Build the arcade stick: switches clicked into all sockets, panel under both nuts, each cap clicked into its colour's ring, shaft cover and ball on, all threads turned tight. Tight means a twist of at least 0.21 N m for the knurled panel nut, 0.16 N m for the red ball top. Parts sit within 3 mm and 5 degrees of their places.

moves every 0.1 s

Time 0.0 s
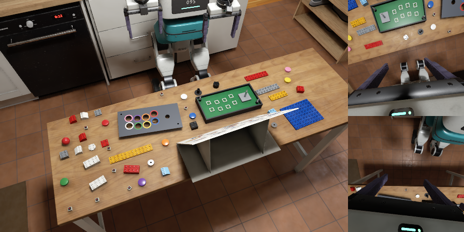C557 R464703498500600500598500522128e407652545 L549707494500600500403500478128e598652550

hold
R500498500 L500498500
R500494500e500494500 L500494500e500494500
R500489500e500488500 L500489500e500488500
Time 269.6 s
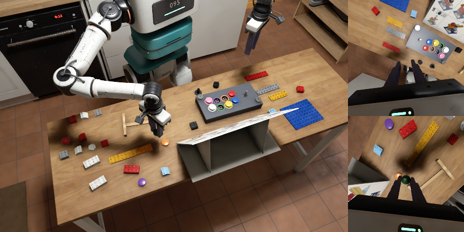C557 R482745391500600500427500568031e407676401 L582708474500600500439500420037e610649544

R555498527500501500500
R555498528500502500500
R554497528500502499500
R554497528500502499500
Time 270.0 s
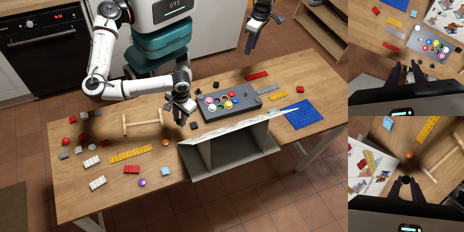C557 R506744403500600500428500570031e432681397 L582708474500600500439500420037e610649544

R554497527
R554498527500502499500e557499508
R554498528500502499500
R554499528
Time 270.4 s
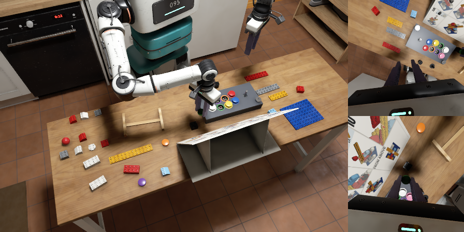C557 R530742416499600500431499572031e457681401 L582708474500600500439500420037e610649544

R551502526500501499500
R546504523
R534508517499501499500
R521511510
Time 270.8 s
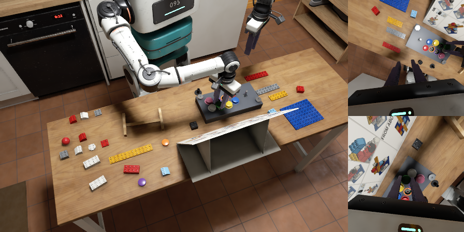C557 R550744426499600500432499573031e477681410 L582708475500600500439500420037e610649544

R509508504
hold
hold
hold
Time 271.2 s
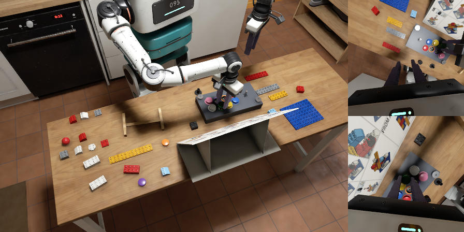C557 R552746427500600500432500573031e479682412 L582708474500600500439500420037e610649544

R500503501
R499506502
R499508502
R500508501
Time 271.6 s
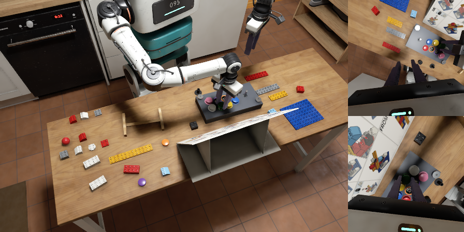C557 R552749428500600500432500573031e478683412 L582708474500600500439500420037e610649544

R500508500
R500507500
R500506500
R500506500
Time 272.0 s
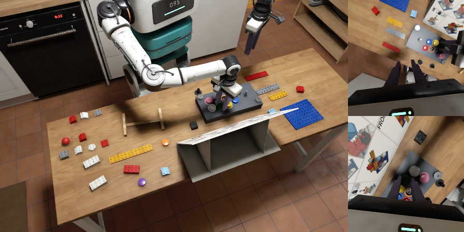C557 R552751428500600500432500573031e478684412 L582708475500600500439500420037e610649544

R500508500
R500510500
hold
hold
R500506499
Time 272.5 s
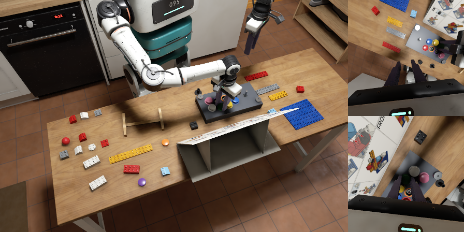C557 R552751428500600499432500573031e478684412 L582708475500600500439500420037e610649544

R500503499
R500500499
R501498499
hold
hold
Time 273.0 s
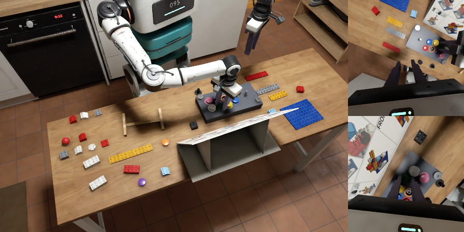C557 R552751428500600500432500573031e478684412 L582708475500600500440500420037e610649544

R501498499500500500510
R501498499500500500506
hold
hold
hold
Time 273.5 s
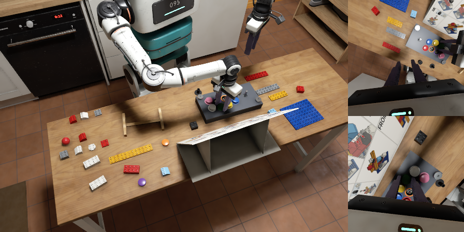C557 R552751427500600500432500573037e478684412 L582708474500600500439500420037e610649544

hold
R499493500
R497481499
R488475495500500500506
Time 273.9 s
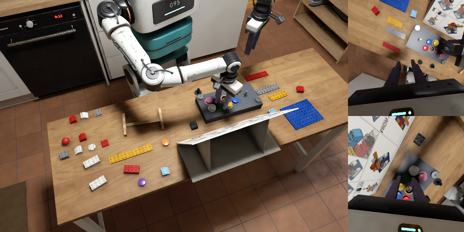C557 R551745427500600500432500573037e478682411 L582708475500600500439500420037e610649544

R475477490500499500500
R462484484501497500500
R452494480501496501500
R447500477500496501500
